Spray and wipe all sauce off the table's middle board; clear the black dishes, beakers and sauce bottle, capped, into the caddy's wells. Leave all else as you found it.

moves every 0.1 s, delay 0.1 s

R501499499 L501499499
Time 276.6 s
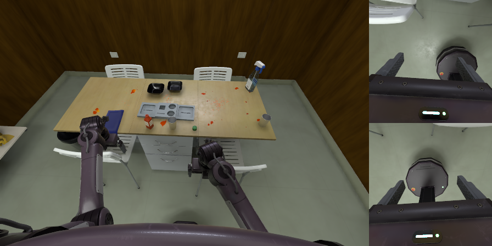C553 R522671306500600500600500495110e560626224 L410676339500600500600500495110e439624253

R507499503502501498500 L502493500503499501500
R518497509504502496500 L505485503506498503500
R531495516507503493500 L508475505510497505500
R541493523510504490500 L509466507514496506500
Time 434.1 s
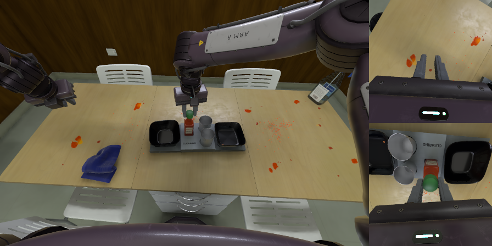C553 R506618348500600500404500473030e555517296 L395601349480586546593501538017e373549254

R501499499500470500500
R501499499
hold
hold
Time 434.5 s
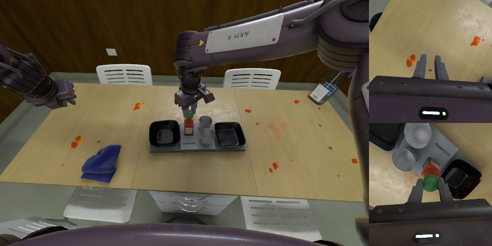C553 R506618348500600500426500433030e555517296 L395601349480586546593501538017e372549254

R501500499
R501502499
R501504498
R501505498
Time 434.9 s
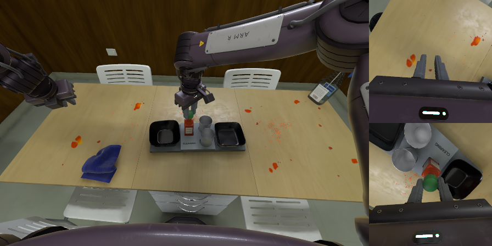C553 R506618348500600500426500433030e555517296 L395601349480586546593501538017e372549254

R501505498
R501505498
R500505498
R501505498500499500500
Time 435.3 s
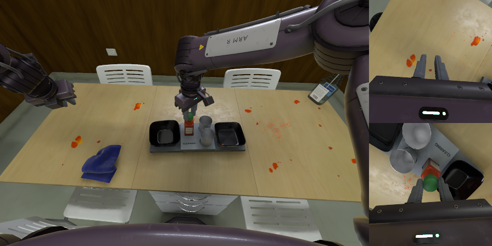C553 R506621348500600500426500433030e555519297 L395601349480586546593501538017e372549254

R501505499
R501505499
R501505499
R501499499
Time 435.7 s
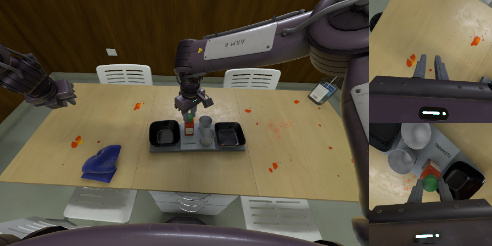C553 R506623348500600500426500433030e555520297 L395601349480586546593501538017e372549254

hold
hold
hold
hold
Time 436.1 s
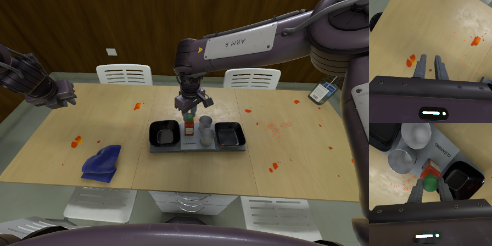C553 R506622348500600500426500433030e555520297 L395601349480586546593501538017e373549254

hold
R501499499500511500500
R501500499500530500500
R501500498500542500500
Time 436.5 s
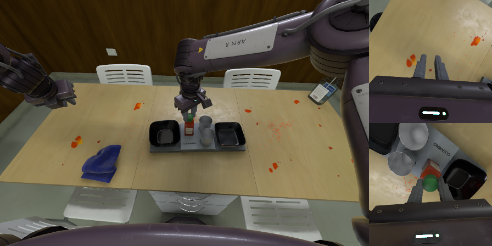C553 R506623348500600500418500443030e555520297 L395601349480586546593501538017e373549254

R501500498500546500500
R501500498500546500500
R501500498500546500500
R501500498500546500500
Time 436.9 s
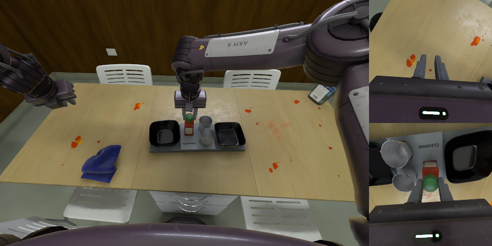C553 R506623348501600500400500508030e558526299 L395601349480586546593501538017e372549254

R501500499500546500500
R501500499500546500500
R501500499500547500500
R501500498500547500500
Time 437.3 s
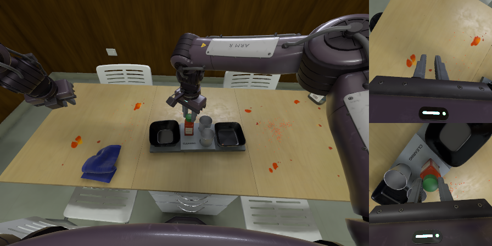C553 R506623348501600500429501570030e560531301 L395601349480586546593501538017e372549254

R501500498500546500500
R501500499500546500500
R501499499500547500500
R501499498500546500500
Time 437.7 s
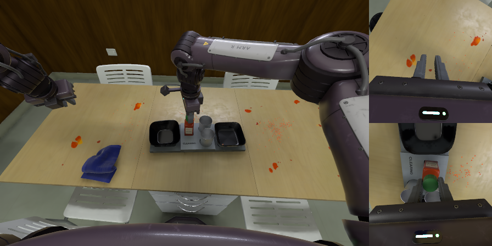C553 R506623348501600499492501600030e562537303 L395601349480586546593501538017e372549254

R501500498500546500500
R501500499500546500500
R501500499500546500500
R501501499500547500500
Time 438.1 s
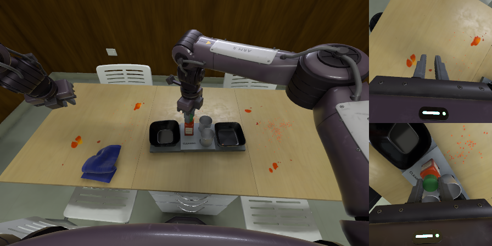C553 R506623348500600499558500582030e563542303 L395601349480586546593501538017e372549254

R501500499500547500500
R501500499500546500500
R500500499500546500500
R501500499500536500500
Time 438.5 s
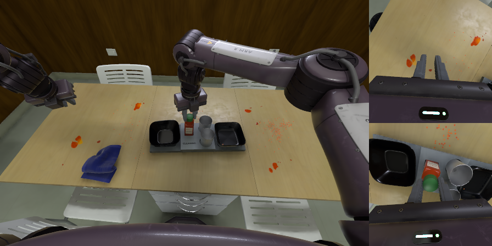C553 R506623348500600499597500525030e563544304 L395601349480586546593501538017e372549254

R501500499500518500500
hold
hold
R501500498500499500510e495495500
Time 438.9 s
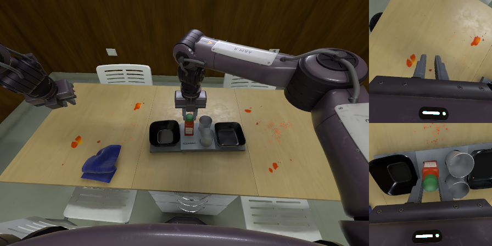C553 R506623348500600499600500500030e563544304 L395601349480586546593501538017e372549254

Re495495500
hold
hold
hold
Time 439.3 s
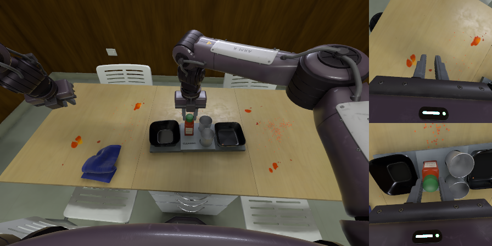C553 R506623348500600499600500501039e563542303 L395601349480586546593501538017e372549254

hold
R501499499500497500500
R500499499500478500500e492484498
R500499499500459501500e489468495
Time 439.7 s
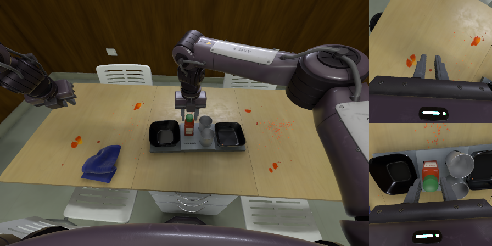C553 R506623348500600499600500507040e563542303 L395601349480586546593501538017e372549254

R501498499500450501500
R502499498500448501500e491483496
R501500499501448501500
R502499499501448501500
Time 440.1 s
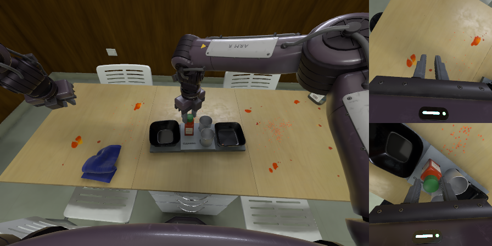C553 R506623348500600499568501573040e560531301 L395601349480586546593501538017e372549254

R501499499500448501500
R501499499500448500500
R501499498501448500500
R501499498501448501500
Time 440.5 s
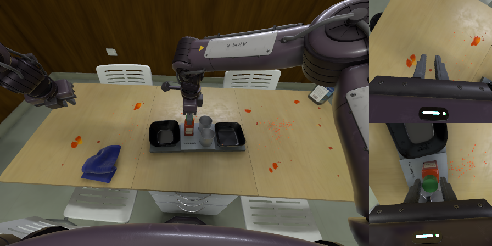C553 R506623348500600499495501600040e558526300 L395601349480586546593501538017e372549254

R501499499500448501500
R501499499500448501500
R501499499500448501500e495498499
R501500499501448500500e498504502
